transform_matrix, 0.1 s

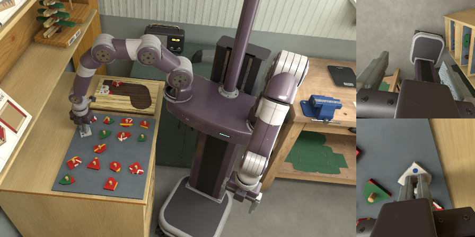R 269 -564 34, 0 0 -100, 20 -98 0, 10. L 394 207 235, 0 0 -100, 0 -100 0, 94. Base. Camera 950 193 1127, -64 -27 -72, -45 89 7
right matrix: 0.980 0.200 0.002 0.269 0.200 -0.980 -0.001 -0.564 0.002 0.001 -1.000 0.034; gripper: 0.010
left matrix: 1.000 0.000 -0.002 0.394 0.000 -1.000 0.001 0.207 -0.002 -0.001 -1.000 0.235; gripper: 0.094
base: 0.000 0.000 0.000

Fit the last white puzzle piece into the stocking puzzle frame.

right matrix: 0.980 0.200 0.003 0.269 0.200 -0.980 -0.002 -0.564 0.003 0.002 -1.000 0.039; gripper: 0.000
left matrix: 1.000 0.000 -0.001 0.395 0.000 -1.000 0.000 0.206 -0.001 0.000 -1.000 0.235
base: 0.000 0.000 0.001
